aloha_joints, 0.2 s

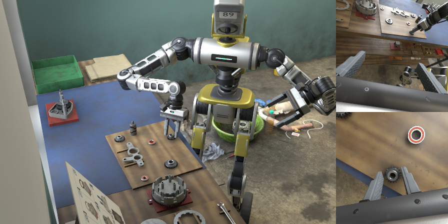R joints 58 49 -70 129 -128 96 80, 388 -171 886, 31 -4 -95, -12 -99 0, 39. L joints 23 54 10 112 -72 93 -26, 397 256 1070, 24 -78 -57, -91 -39 16, 110. Torso joints 398. Base. Camera 1705 242 1864, -81 -26 -53, -30 95 -2
[0.396, 0.937, 0.179, 1.963, -1.254, 1.629, -0.459, 1.00, 1.011, 0.852, -1.223, 2.256, -2.228, 1.676, 1.397, 0.36, 0.398, 0.000, 0.000, 0.000]

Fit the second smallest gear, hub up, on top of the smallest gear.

[0.396, 0.937, 0.179, 1.962, -1.254, 1.629, -0.459, 1.00, 1.008, 0.854, -1.224, 2.261, -2.234, 1.671, 1.400, 0.01, 0.398, 0.000, 0.000, 0.000]
